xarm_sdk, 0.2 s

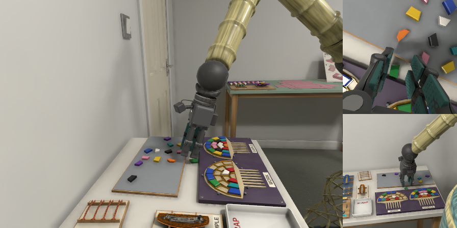R 733 157 47, 29 5 -96, 15 -99 0, 34. Camera 689 743 338, 16 -94 -29, -99 -15 -4
arm.set_servo_cartesian([733.1, 157.0, 47.2, -179.9, -17.1, 8.6])
arm.set_gripper_position(255)

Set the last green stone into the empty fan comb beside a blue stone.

arm.set_servo_cartesian([733.0, 162.4, 43.0, -179.8, -17.6, 12.5])
arm.set_gripper_position(179)
